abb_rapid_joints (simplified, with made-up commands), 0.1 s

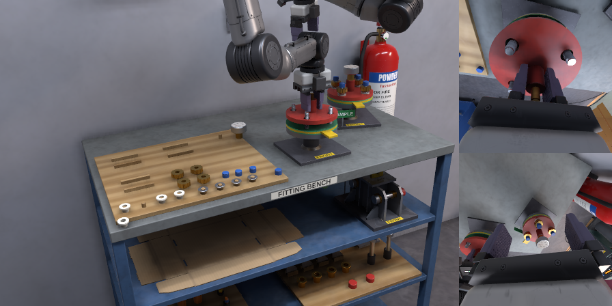R joints 8 22 -22 112 15 -108 0, 416 -242 291, 10 -13 -99, 43 -89 16, 94. L joints -14 -2 -57 95 -13 -88 53, 140 -77 145, 0 0 -100, -7 -100 0, 28. Torso joints 716. Base. Camera -942 685 609, 83 -37 -42, -44 -90 -6
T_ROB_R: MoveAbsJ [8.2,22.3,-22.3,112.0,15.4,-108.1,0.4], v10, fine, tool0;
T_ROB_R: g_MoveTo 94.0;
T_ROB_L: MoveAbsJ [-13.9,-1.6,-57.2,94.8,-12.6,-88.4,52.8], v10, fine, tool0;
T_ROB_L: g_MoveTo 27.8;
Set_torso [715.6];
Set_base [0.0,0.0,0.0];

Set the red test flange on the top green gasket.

T_ROB_R: MoveAbsJ [8.2,22.3,-22.3,111.9,15.4,-108.0,0.4], v10, fine, tool0;
T_ROB_L: MoveAbsJ [-13.6,-1.8,-56.9,92.8,-12.4,-86.8,52.9], v100, fine, tool0;
T_ROB_L: g_MoveTo 0.0;
Set_base [0.0,-0.1,0.0];
